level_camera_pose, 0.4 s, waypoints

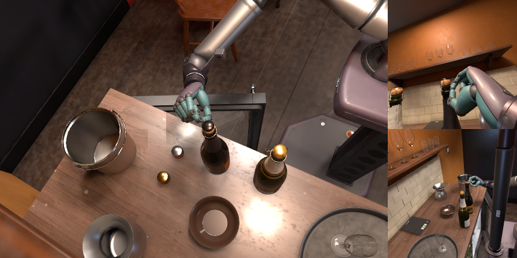R -66 654 281, 39 14 -91, -53 -78 -34, 0, tips 17 39 106, 19 51 107, 6 45 62, -10 42 56, -22 42 51. Camera 1855, -13 92 38, 99 14 0
R483663320539514409447422466000t500500500i500500500m500500500r500500500l500500500

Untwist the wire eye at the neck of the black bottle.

R483663320528517405511402486000t503518488i504483486r500499501l501499501
